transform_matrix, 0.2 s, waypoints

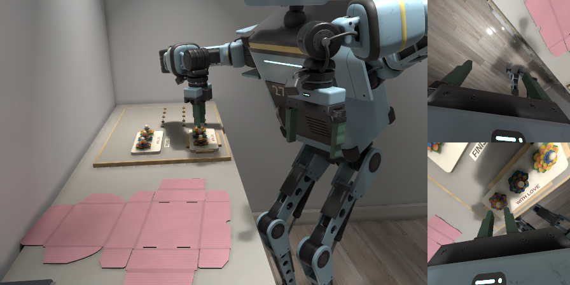R 365 -190 116, -1 0 -100, -87 -49 1, 23. L 450 394 214, 0 0 -100, 0 -100 0, 110. Base. Camera 1040 923 491, -52 -79 -33, -83 56 -2
right matrix: 0.488 -0.873 -0.011 0.365 -0.873 -0.488 0.002 -0.190 -0.007 0.009 -1.000 0.116; gripper: 0.023
left matrix: 1.000 0.000 0.000 0.450 0.000 -1.000 0.000 0.394 0.000 0.000 -1.000 0.214; gripper: 0.110
base: 0.000 0.000 0.000

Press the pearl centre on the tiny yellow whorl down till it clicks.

right matrix: 0.488 -0.873 -0.013 0.365 -0.873 -0.488 0.002 -0.190 -0.008 0.011 -1.000 0.165; gripper: 0.058
